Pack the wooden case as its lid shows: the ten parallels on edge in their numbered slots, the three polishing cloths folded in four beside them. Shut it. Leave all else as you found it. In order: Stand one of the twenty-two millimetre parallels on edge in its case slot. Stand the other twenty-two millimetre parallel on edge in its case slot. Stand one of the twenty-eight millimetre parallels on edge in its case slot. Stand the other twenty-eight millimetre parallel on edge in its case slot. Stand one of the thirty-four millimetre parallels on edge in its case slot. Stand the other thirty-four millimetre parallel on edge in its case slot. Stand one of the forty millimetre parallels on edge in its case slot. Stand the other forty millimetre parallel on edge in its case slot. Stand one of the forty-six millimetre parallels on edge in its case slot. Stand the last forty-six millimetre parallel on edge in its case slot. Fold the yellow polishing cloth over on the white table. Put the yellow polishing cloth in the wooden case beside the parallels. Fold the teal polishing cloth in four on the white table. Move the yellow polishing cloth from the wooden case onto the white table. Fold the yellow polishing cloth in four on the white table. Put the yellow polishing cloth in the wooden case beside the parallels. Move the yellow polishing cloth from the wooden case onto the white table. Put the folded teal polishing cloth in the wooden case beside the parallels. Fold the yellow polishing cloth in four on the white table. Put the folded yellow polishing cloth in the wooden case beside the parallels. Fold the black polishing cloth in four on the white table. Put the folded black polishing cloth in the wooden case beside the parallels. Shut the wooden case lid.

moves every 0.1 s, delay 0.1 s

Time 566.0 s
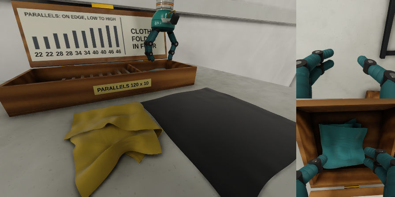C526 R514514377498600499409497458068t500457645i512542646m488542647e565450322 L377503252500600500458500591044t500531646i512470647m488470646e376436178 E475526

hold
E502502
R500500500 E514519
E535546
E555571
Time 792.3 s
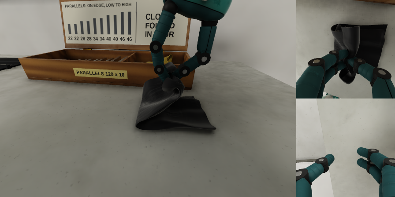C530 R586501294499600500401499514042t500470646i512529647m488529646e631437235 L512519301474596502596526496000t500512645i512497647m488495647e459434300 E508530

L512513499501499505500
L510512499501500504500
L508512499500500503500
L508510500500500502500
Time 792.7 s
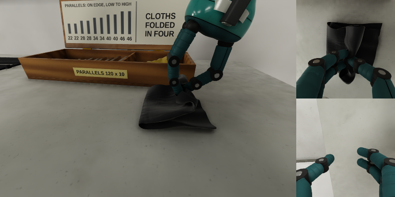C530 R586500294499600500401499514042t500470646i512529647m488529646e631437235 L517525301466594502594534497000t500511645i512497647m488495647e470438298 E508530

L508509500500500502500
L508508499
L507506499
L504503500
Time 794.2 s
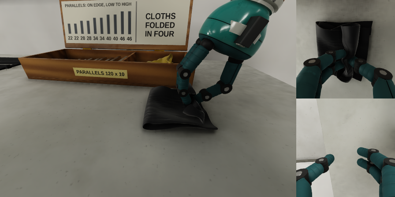C530 R586501294499600500401499514042t500470646i512529647m488529646e631437235 L522530301463593501593537497006t500513645i512491646m488490646e477443297 E508530

Lm500497500
hold
Lt500503500i500497501m500497500
hold
L501499500t500506500i500495500m500495500
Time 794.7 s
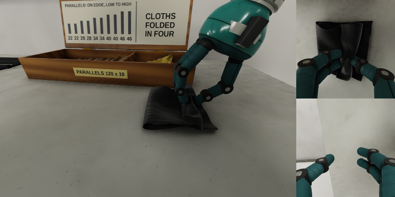C530 R586501294499600500401499514042t500470646i512529647m488529646e631437235 L522530301463593501593537497015t500516645i512484646m488484646e477443297 E508530

Li500496500
L502499500t500506500i500494500m500495500
L502499500m500495500
L502499499t500505500i500494500m500494500
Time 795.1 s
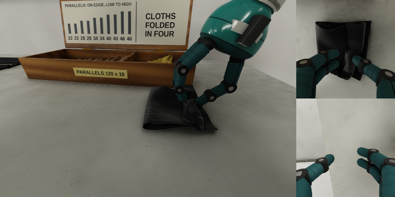C530 R586501294499600500401499514042t500470646i512529647m488529646e631437235 L523529301463593501593537497026t500522645i512479646m488479646e477443296 E508530

L503499499t500505500i500495500m500495500
L503499500t500505500i500494500m500495500
L503499500t500505500i500495500m500495500
L503499500t500505500i500495500m500494500
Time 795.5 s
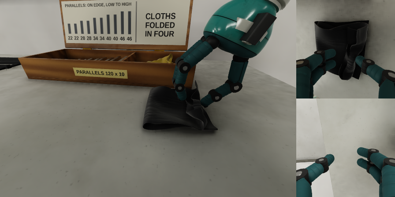C530 R586501294499600500401499514042t500470646i512529647m488529646e631437235 L524529301463593501593537497038t500528645i512473647m488473646e478443296 E508530

L504499500t500505500i500495500m500494500
L504499500m500496500
L504500500
L505499500
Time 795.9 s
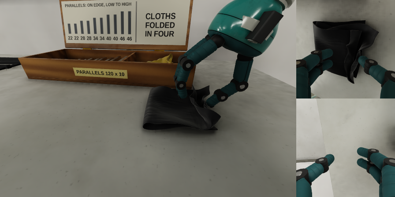C530 R586501294499600500401499514042t500470646i512529647m488529646e631437235 L525528301463593502593537497048t500533645i512468647m488468646e479443295 E508530

L507498499
L509496499
L509494499
L508492500
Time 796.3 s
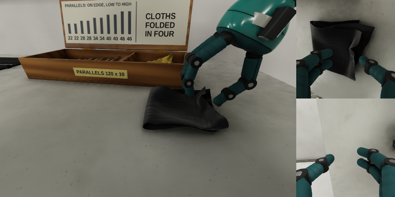C530 R586501294499600500401499514042t500470646i512529647m488529646e631437235 L529527300463593501593537497049t500533645i512468647m488467646e482444294 E508530

L507490500
L506487500
L503482500
L501479500
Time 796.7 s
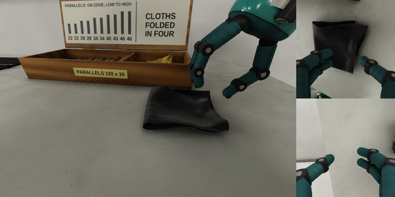C530 R586501294499600500401499514042t500470646i512529647m488529646e631437235 L532522300463593502593537497049t500533645i512468647m488467646e484443293 E508530

L500478500
L500480499
L500489500
L500497500
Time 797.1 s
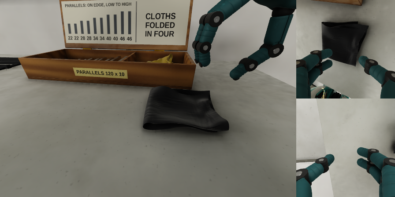C530 R586501294499600500401499514042t500470646i512529647m488529646e631437235 L532513300463593502593537497049t500533645i512468647m488467646e483438292 E508530

hold
hold
L499500500
L498499500
L494497500499501498500
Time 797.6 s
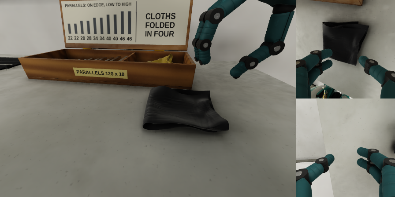C530 R586501294499600500401499514042t500470646i512529647m488529646e631437235 L531513300463593502593537497049t500533645i512468647m488467646e482437292 E508530

L488495500499501496500
L481493500500502494500
L477491499500502492500
L473489498499502491500e457482508
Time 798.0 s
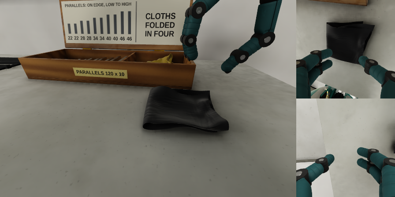C530 R586501294499600500401499514042t500470646i512529647m488529646e631437235 L525511300470595502595530495049t500533645i512468647m488467646e474434295 E508530

L471488499499503490500
R499500500 L471488499499503490500
R497501500t500499500i500501500m500501500 L470489499499503490500
R491502501e495495507 L470489499499503491500
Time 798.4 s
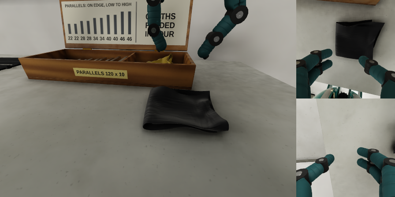C530 R585501294499600500401499514042t500470646i512529647m488529646e631437235 L513506299485599502598515490049t500533645i512468647m488467646e454427298 E508530

R483503502t500497500i500503500m500503500e493496513 L469489499498502491500
R475503504t500497500e491498519 L469490499499502492500
R470505504t500496500i500503500m500504500e489499523 L469492499499502495500
R468505504i500503500e486498525 L470494498499501497500
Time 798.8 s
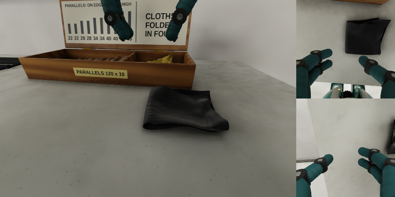C530 R577502295499600500401499514047t500467646i512532647m488532646e629436240 L500501298498600501599502486049t500533645i512468647m488467646e431425297 E508530

R467506505t500496500i500504500m500504500e484497526 L470495498
R466507504i500504500m500504500 L469497498
R466505505t500496500i500504500 L469495498
R466506505t500496500i500504500m500504500 L469497497500500500500
